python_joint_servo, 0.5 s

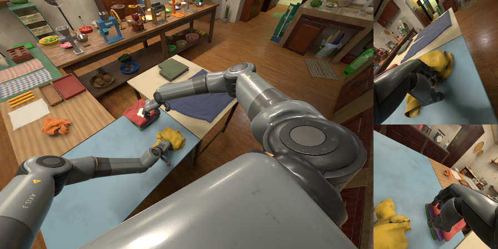R joints 66 43 -87 78 107 -28 -37, 623 -59 177, 3 6 -100, 37 93 7, 33, tips 17 22 123, 26 72 124, 6 72 124, -15 72 121. L joints 61 21 -124 75 -18 -27 120, 442 -62 18, 4 -4 -100, -71 70 -5, 26, tips 16 -25 124, 25 -68 125, 6 -68 125, -14 -68 121. Torso joints 815. Base. Camera 112 -32 797, 49 -25 -83, -46 -89 0
right.servo_j([1.158, 0.752, -1.520, 1.364, 1.871, -0.481, -0.644])
right.gripper.move(0.033)
right.move_thumb(0.017, 0.022, 0.123)
right.move_index(0.026, 0.072, 0.124)
right.move_middle(0.006, 0.072, 0.124)
right.move_ring(-0.015, 0.072, 0.121)
left.servo_j([1.072, 0.371, -2.167, 1.317, -0.321, -0.472, 2.097])
left.gripper.move(0.026)
left.move_thumb(0.016, -0.025, 0.124)
left.move_index(0.025, -0.068, 0.125)
left.move_middle(0.006, -0.068, 0.125)
left.move_ring(-0.014, -0.068, 0.121)
torso.move(0.815)
base.move(0.000, 0.000, 0.000)

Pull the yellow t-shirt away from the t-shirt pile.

right.gripper.move(0.034)
right.move_thumb(0.017, 0.021, 0.123)
left.servo_j([1.048, 0.438, -2.120, 1.379, -0.470, -0.512, 2.158])
left.move_thumb(0.017, -0.026, 0.123)
